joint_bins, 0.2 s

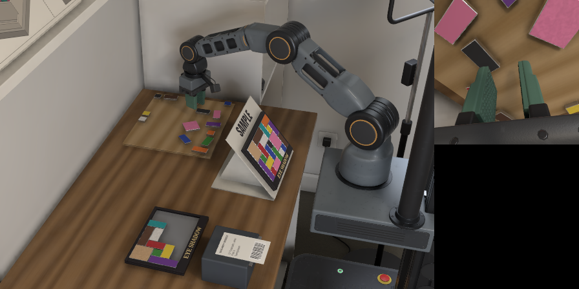R joints 21 53 63 0 65 4, 612 -208 61, 0 0 -100, 42 91 0, 27. Torso joints 415. Base. Camera 110 1479 1111, 20 -80 -57, -97 -25 1

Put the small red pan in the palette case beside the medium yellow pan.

138 146 97 128 140 103 74 128 128 128 128
